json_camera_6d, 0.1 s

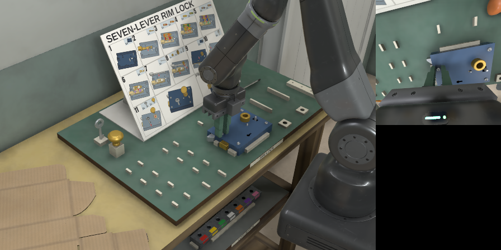R 91 15 1319, -2 80 61, 75 -39 53, 14. Base. Camera 1694, 2 -79 -61
{"arm": {"position": [0.091, 0.015, 1.319], "rotation": [-0.658, -0.468, 0.591, 0.753, -0.385, 0.534], "gripper": 0.014}, "base": [0.000, 0.000, 0.000]}

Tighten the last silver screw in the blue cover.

{"arm": {"position": [0.091, 0.015, 1.319], "rotation": [-0.946, -0.210, 0.247, 0.323, -0.568, 0.757], "gripper": 0.014}, "base": [0.000, 0.000, 0.000]}
